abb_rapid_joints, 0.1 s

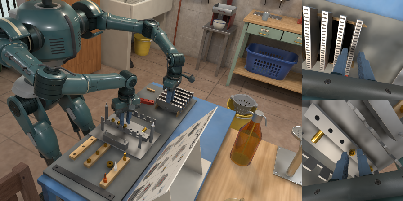R joints 88 18 -103 91 -93 76 -76, 453 -33 66, 0 0 -100, -50 -87 0, 20. L joints 84 37 -93 78 -93 83 -139, 545 220 87, 0 0 -100, 0 -100 0, 22. Torso joints 388. Base. Camera 901 -760 759, -35 75 -56, 87 48 10
T_ROB_R: MoveAbsJ [87.6,18.0,-103.0,91.1,-92.9,76.3,-76.3], vmax, fine, tool0;
T_ROB_R: g_MoveTo 19.5;
T_ROB_L: MoveAbsJ [84.0,37.1,-93.0,77.9,-93.5,82.6,-138.8], vmax, fine, tool0;
T_ROB_L: g_MoveTo 22.5;
Set_torso [388.4];
Set_base [0.0,0.0,0.0];

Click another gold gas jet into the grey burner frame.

T_ROB_R: MoveAbsJ [91.2,20.6,-100.8,93.9,-89.9,79.6,-76.8], vmax, fine, tool0;
Set_base [0.0,0.1,0.0];
